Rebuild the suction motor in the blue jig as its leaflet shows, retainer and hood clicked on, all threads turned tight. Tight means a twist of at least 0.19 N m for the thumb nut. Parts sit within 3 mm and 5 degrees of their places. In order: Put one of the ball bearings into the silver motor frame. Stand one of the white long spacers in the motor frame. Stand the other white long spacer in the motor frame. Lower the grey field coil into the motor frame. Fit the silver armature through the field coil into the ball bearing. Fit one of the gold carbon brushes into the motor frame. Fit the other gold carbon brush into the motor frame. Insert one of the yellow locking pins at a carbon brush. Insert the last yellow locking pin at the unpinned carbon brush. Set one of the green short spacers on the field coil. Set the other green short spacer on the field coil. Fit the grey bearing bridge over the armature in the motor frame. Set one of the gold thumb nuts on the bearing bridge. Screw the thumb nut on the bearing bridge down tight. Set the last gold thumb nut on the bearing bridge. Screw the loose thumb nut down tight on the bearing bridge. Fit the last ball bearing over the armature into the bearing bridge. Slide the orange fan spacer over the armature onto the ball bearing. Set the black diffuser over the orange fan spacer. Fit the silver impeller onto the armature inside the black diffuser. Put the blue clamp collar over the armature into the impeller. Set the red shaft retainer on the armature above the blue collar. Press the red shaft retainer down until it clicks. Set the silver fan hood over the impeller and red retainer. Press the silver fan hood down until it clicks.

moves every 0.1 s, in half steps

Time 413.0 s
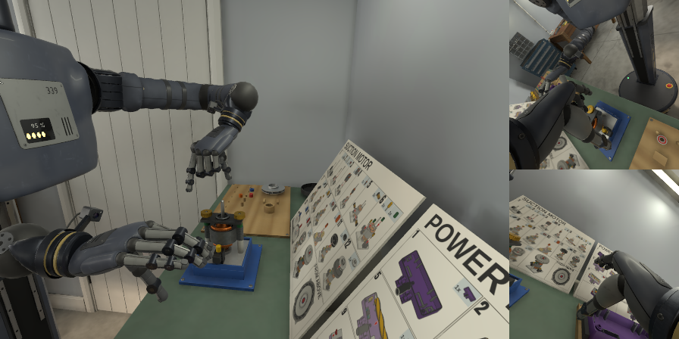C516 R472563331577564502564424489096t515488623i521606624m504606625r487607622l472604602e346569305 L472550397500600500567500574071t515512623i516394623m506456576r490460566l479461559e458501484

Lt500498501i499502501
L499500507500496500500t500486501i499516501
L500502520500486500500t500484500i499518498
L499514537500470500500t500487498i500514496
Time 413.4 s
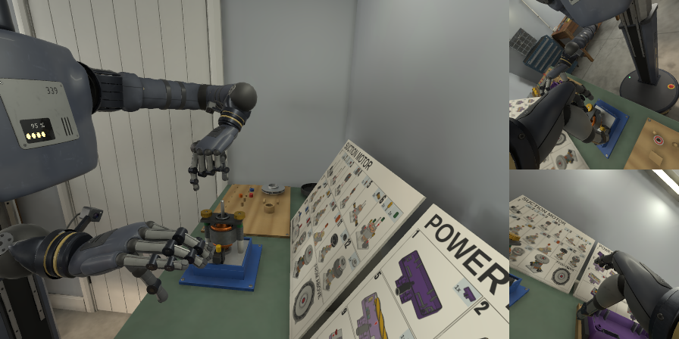C516 R472563331577564502564424489096t515488623i521606624m504606625r487607622l472604602e346569305 L472550400500600500562500579049t515498624i515411623m506456575r490460566l479461559e456501486

L498532552500454500500t501491493i501511485
L498544557500444500500t501489486i502511485
L498544554501438498500t501490485i502510488
L498542547501436498500t501489489i501505496
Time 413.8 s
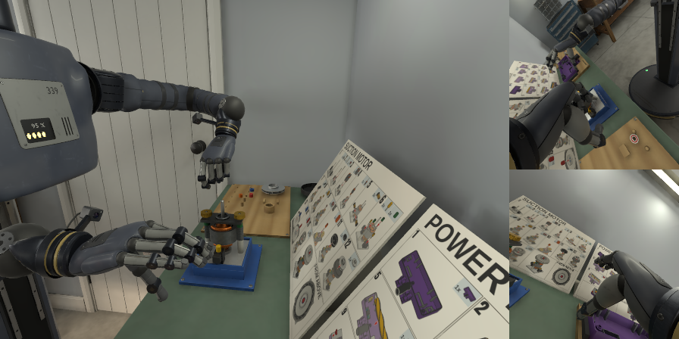C516 R472563331577564502564424489096t515488623i521606624m504606625r487607622l472604602e346569305 L471559412500600501524499597029t516485609i517425608m506456575r490460566l479461559e440502498

L499542543500436500500t500496495i500504499
L499544540500436500500t500497498i500503500
L499544537500436500500i500501500
L498548534501436498500t500494499i501505499m500500498r500500499l500500499
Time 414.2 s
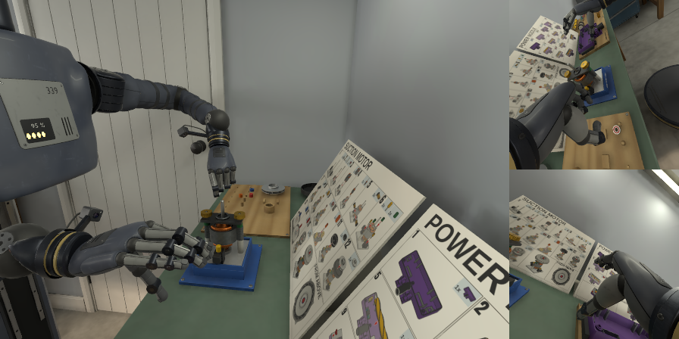C516 R472563331577564502564424489096t515488623i521606624m504606625r487607622l472604602e346569305 L471569420499600501477499597023t516481606i517428607m506456575r490460566l479461559e425502505

L500552533501436498500t500497500i500501500m500500499r500499500l500501500
L499558527500438500500t500495499i500506498m500500499r500500499l500500499
L500564523500440500500t501488497i502511496m500500497r500500497l500500498
L499562517501448498500t501501501i500498501m500500501r500500501l500500501
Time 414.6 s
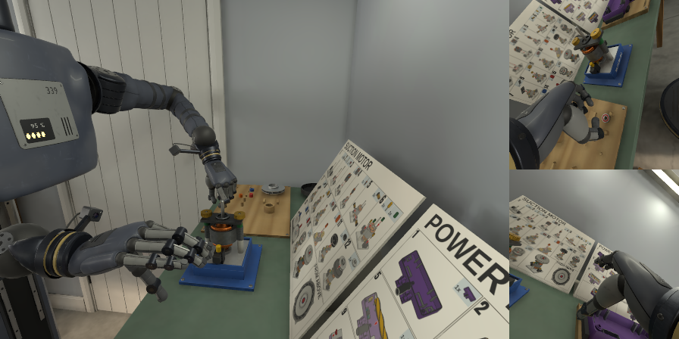C516 R472563331577564502564424489096t515488623i521606624m504606625r487607622l472604602e346569305 L471581426499600501437499578010t517471604i518436605m506456572r490460564l479461558e418502508

L501552508500462497500t500504501
L502534504500478497500t500507502m500500502r500500502
L502516501
L501502498500498500500
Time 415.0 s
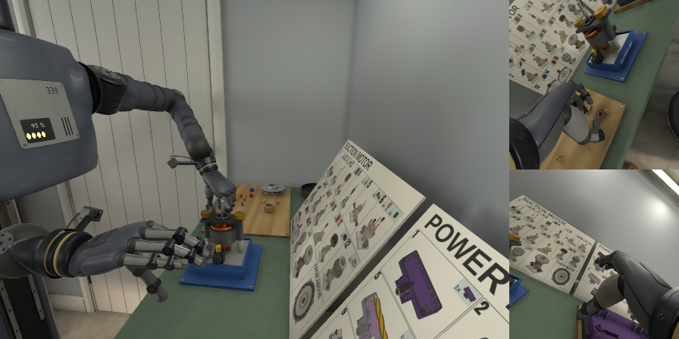C516 R472563331577564502564424489096t515488623i521606624m504606625r487607622l472604602e346569305 L471588426500600500427500568020t517478606i517429608m506456574r490460566l479461560e419505507

hold
hold
L499514502
L499526502
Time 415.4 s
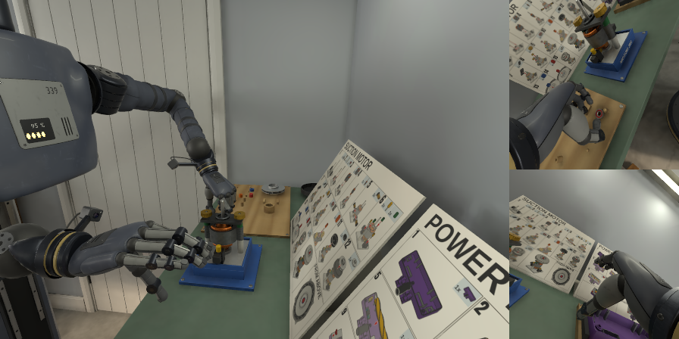C516 R472563331577564502564424489096t515488623i521606624m504606625r487607622l472604602e346569305 L471589426500600500427500568020t517478607i517428608m506456574r490460566l479461560e420505507

L499530502
L500526500e514506496
L498524499
L500520500
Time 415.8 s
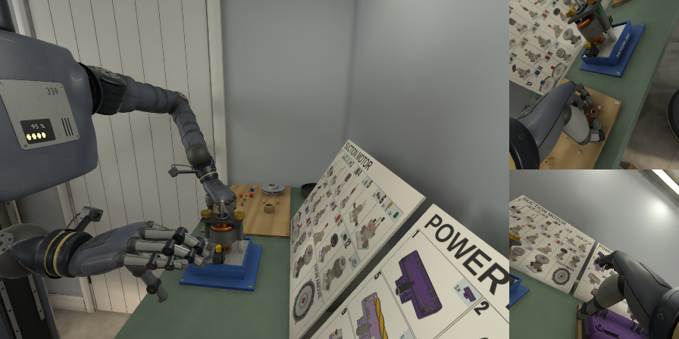C516 R472563331577564502564424489096t515488623i521606624m504606625r487607622l472604602e346569305 L471595426500600500427500568020t517478607i517428608m506456574r490460566l479461560e422507506

L499514502
hold
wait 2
Lt500495500i500504501
L499506502502498501500
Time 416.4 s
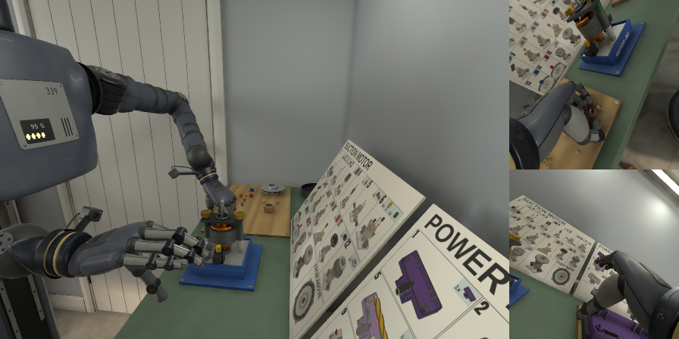C516 R472563331577564502564424489096t515488623i521606624m504606625r487607622l472604602e346569305 L471595426500600500427500568019t517477606i517429607m506456574r490460566l479461560e423507506

Li500504501
Li500504501
L499506502500498500500i500504501
Lt500498500i500504501
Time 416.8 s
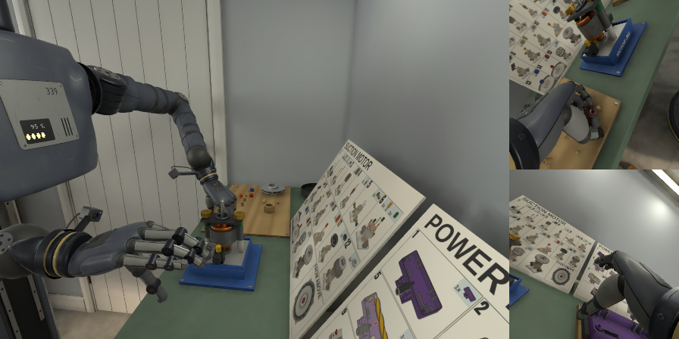C516 R472563331577564502564424489096t515488623i521606624m504606625r487607622l472604602e346569305 L471595426500600500426500567012t517473606i517434607m506457574r490460566l479461560e423508506

Lt501497501i501504501
L498506503502498501500i501504501
Lt501497501i501504501
L499506502t501497500i500502501
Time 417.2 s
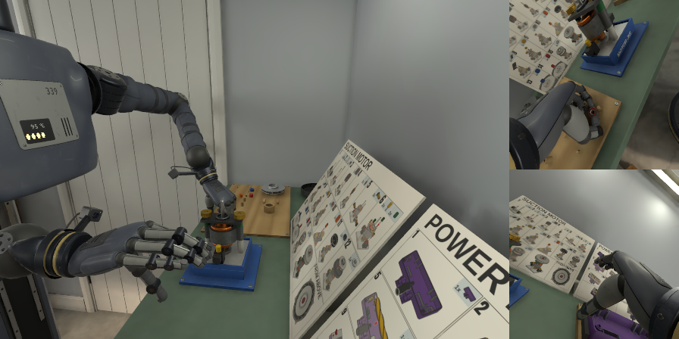C516 R472563331577564502564424489096t515488623i521606624m504606625r487607622l472604602e346569305 L471595426500600500425500566008t517471607i518437608m506457574r490460566l479461560e423508506

Lt500500499i499501499l500500499
Lt500498498i500503498m500500497r500500497l501500497
Li500503499
Lt501497499m500500497r500500497
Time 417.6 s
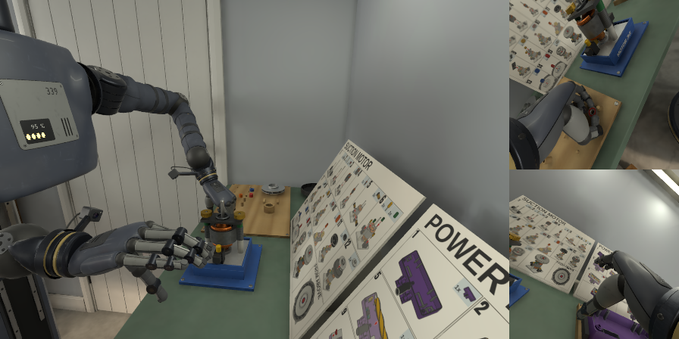C516 R472563331577564502564424489096t515488623i521606624m504606625r487607622l472604602e346569305 L471595426500600500425500566007t517470606i518438606m506457572r490460564l479461558e423508506

Lm500500497r500500497l501500497
L500498503
L499490502t500498499m500500497r500500497
L500482500i501504499m500500497r500500497l500499498
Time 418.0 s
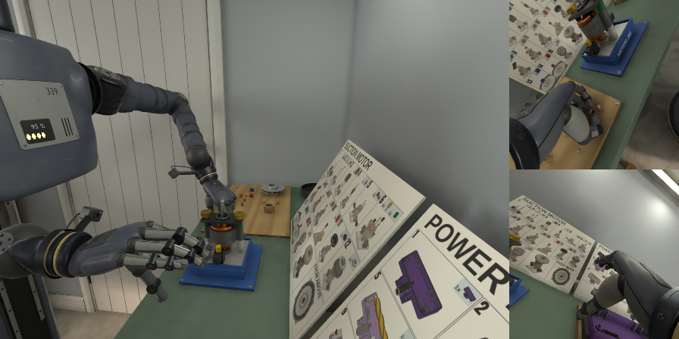C516 R472563331577564502564424489096t515488623i521606624m504606625r487607622l472604602e346569305 L471595426500600500425500566007t518469606i518437608m506456568r491460561l480461555e422507506

L500472500500504500500
L501452498500512500500m500499497r499499498
L502430494500520500500
L504414485500530500500t499498499l500499499
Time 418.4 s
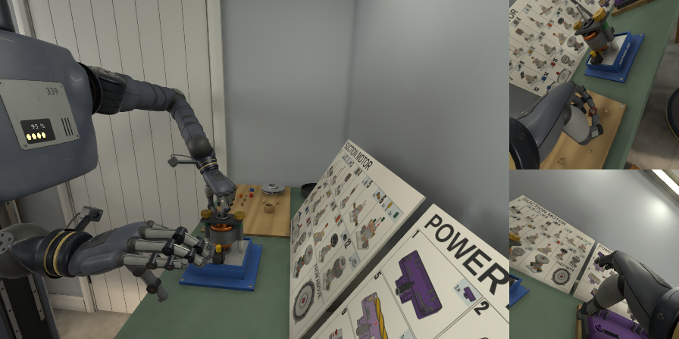C516 R472562331577564502564424489096t515488623i521606624m504606625r487607622l472604602e346569305 L471585426500600500431500572007t518469606i518438608m506456565r490460559l479460553e419503507

L507406472500540500500
L509408456500546500500r500498499l500499499
L510418439499550502500
L515436423500552503500
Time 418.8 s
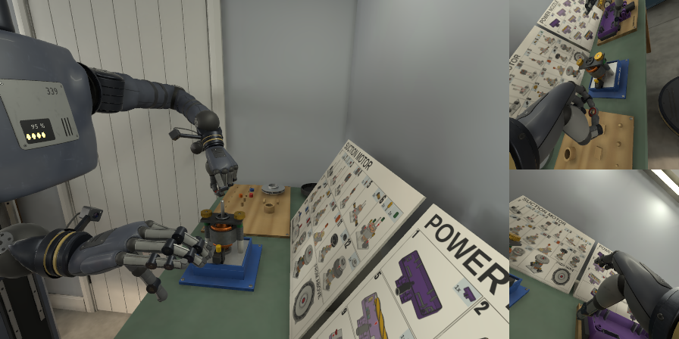C516 R472562331577564502564424489096t515488623i521606624m504606625r487607622l472604602e346569305 L473566417500600500457500590007t517469606i518438608m506455564r490458558l478459552e424501506

L519452411500554503500e606504453
Re499498502 L521468402499552502500e614502440
L522480401497548500500
L521484402500542500500
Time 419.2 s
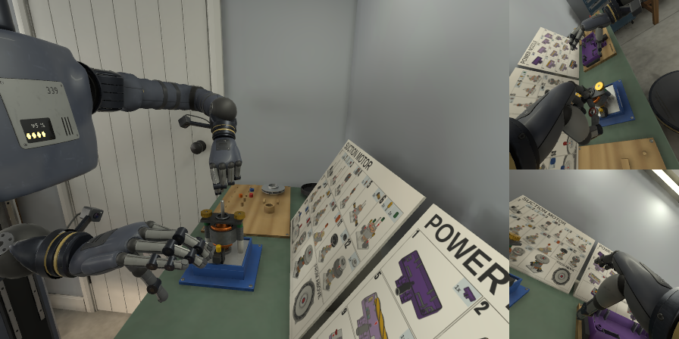C516 R472563331577564502564424489096t515488623i521606624m504606625r487607622l472604602e346569305 L477558397499600500494500600007t517469606i518438608m506455564r490458557l478459552e447502494

L519484408500534500500
L514488427500524500500
L508492451500514500500
L504494475498506499500
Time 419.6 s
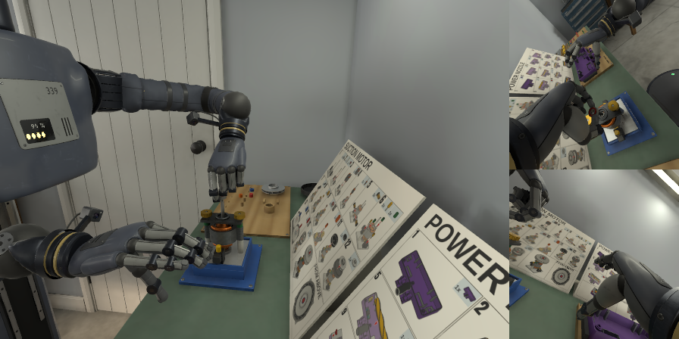C516 R472563331577564502564424489096t515488623i521606624m504606625r487607622l472604602e346569305 L480556382499600501513499599007t517469606i518438608m506455564r490458557l478459552e461503480

hold
hold
hold
L502508501
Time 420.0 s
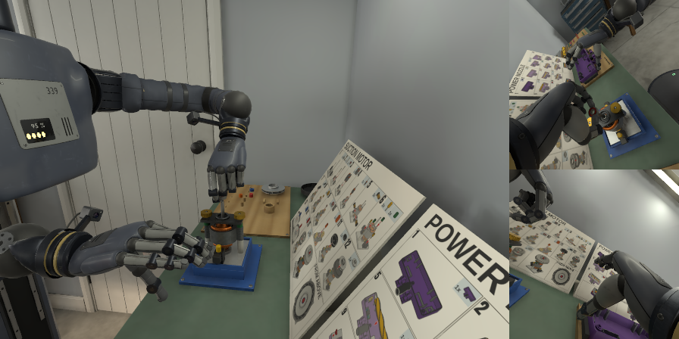C516 R472563331577564502564424489096t515488623i521606624m504606625r487607622l472604602e346569305 L481555381500600500514500599007t517469606i518438608m506455564r490458557l478459552e462504479

L502512501
L502514501497500500500t500499499i501505497
L500510500
L500506500
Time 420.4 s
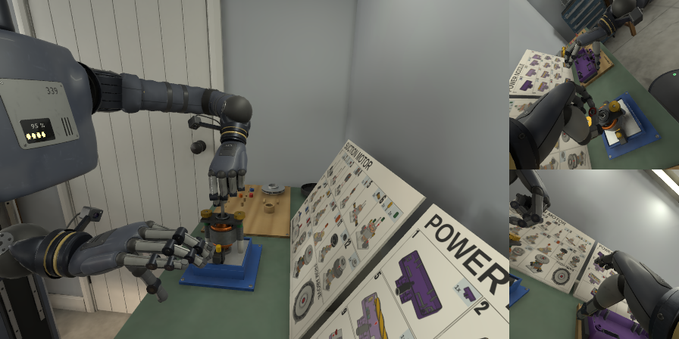C516 R472563331577564502564424489096t515488623i521606624m504606625r487607622l472604602e346569305 L481558381500600499514501599007t517469606i518438607m506455564r490458557l478459552e461505479

hold
hold
hold
L499518502e500500500
